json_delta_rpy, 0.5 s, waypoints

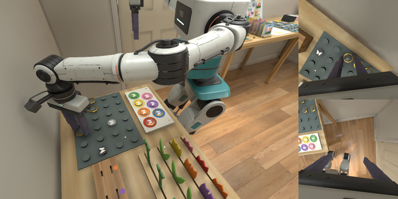R 348 -134 1030, 0 0 -100, 0 -100 0, 128. L 598 336 828, 0 0 -100, 88 -47 0, 40. Base. Camera 398 703 1285, -12 -74 -67, -99 14 2

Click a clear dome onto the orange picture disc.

{"right": {"position": {"x": -0.2, "y": -0.1, "z": 0.1}}, "left": {"position": {"x": -68.0, "y": -20.1, "z": 27.5}, "rotation": {"roll": -0.1, "pitch": 0.0, "yaw": 0.1}, "grip": 0.23}, "base": {"forward": -0.1, "left": 0.0, "turn_left": 0.0}}
